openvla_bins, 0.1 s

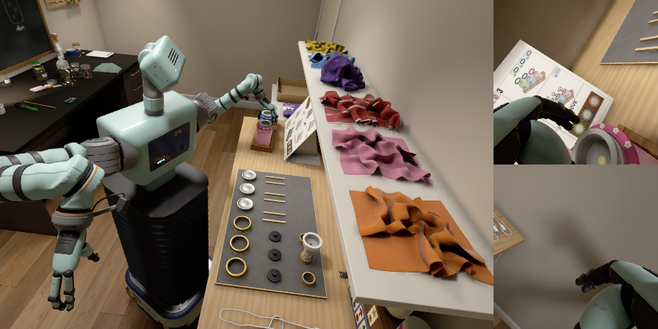R -322 226 541, -7 79 61, -9 60 -80, 81, tips 13 -10 103, 18 89 104, 3 90 105. L 103 -234 1448, -8 79 61, -89 -33 31, 71, tips 13 2 105, 20 -81 105, 6 -83 105. Base. Camera 852, 7 -79 -61

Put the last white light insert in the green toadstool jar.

128 128 128 128 128 128 255 128 128 128 128 128 128 128 128 128 134 135 114 129 131 132 224 128 128 128 128 128 128 128 128 128 128 128 128
